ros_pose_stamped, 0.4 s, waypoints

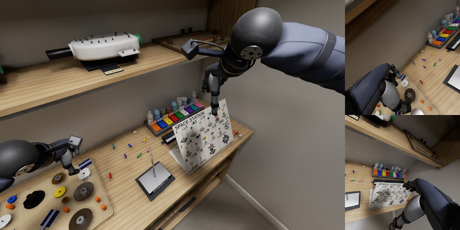R 492 -128 528, 0 0 -100, 100 0 0, 96, tips 15 -12 123, 21 106 124, 4 106 125, -13 107 122, -28 104 102. L 416 318 330, 3 -8 -100, -94 -34 0, 37, tips 16 -9 119, 16 -76 109, 6 -44 74, -10 -40 66, -21 -39 59. Base. Head -2 41. Camera 134 -2 776, 76 -3 -65, -3 -100 0
right_pose: {position: {x: 0.4920, y: -0.1282, z: 0.5282}, orientation: {x: -0.707, y: -0.707, z: 0.000, w: 0.000}}
right_gripper: {position: 0.0960}
right_thumb: {thumb_x: 0.0149, thumb_y: -0.0120, thumb_z: 0.1231}
right_index: {index_x: 0.0211, index_y: 0.1056, index_z: 0.1242}
right_middle: {middle_x: 0.0039, middle_y: 0.1063, middle_z: 0.1253}
right_ring: {ring_x: -0.0125, ring_y: 0.1067, ring_z: 0.1216}
right_little: {little_x: -0.0281, little_y: 0.1043, little_z: 0.1022}
left_pose: {position: {x: 0.4158, y: 0.3179, z: 0.3298}, orientation: {x: 0.818, y: -0.573, z: 0.037, w: 0.025}}
left_gripper: {position: 0.0366}
left_thumb: {thumb_x: 0.0156, thumb_y: -0.0086, thumb_z: 0.1194}
left_index: {index_x: 0.0161, index_y: -0.0764, index_z: 0.1085}
left_middle: {middle_x: 0.0061, middle_y: -0.0439, middle_z: 0.0745}
left_ring: {ring_x: -0.0097, ring_y: -0.0397, ring_z: 0.0664}
left_little: {little_x: -0.0208, little_y: -0.0385, little_z: 0.0595}
base: {forward: 0.0000, left: 0.0000, turn_left: 0.000}
head: {pan: -0.034, tilt: 0.710}

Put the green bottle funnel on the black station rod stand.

right_pose: {position: {x: 0.4926, y: -0.1291, z: 0.5275}, orientation: {x: -0.707, y: -0.707, z: 0.000, w: 0.000}}
left_pose: {position: {x: 0.3816, y: 0.3873, z: 0.2852}, orientation: {x: 0.887, y: -0.455, z: 0.067, w: 0.035}}
left_gripper: {position: 0.0197}
left_thumb: {thumb_x: 0.0158, thumb_y: -0.0202, thumb_z: 0.1135}
left_index: {index_x: 0.0169, index_y: -0.0702, index_z: 0.1055}
left_middle: {middle_x: 0.0061, middle_y: -0.0439, middle_z: 0.0734}
left_ring: {ring_x: -0.0097, ring_y: -0.0402, ring_z: 0.0653}
left_little: {little_x: -0.0208, little_y: -0.0395, little_z: 0.0590}
base: {forward: 0.0003, left: 0.0000, turn_left: 0.000}
